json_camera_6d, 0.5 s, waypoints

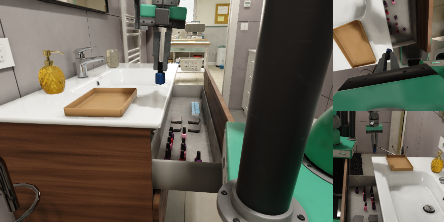R -16 -123 561, -7 93 36, 99 11 -7, 13. Camera 450, 0 -93 -36
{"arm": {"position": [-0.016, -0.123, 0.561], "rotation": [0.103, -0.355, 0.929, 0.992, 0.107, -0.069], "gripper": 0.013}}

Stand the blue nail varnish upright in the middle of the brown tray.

{"arm": {"position": [-0.175, -0.120, 0.617], "rotation": [0.108, -0.357, 0.928, 0.993, 0.088, -0.082], "gripper": 0.000}}
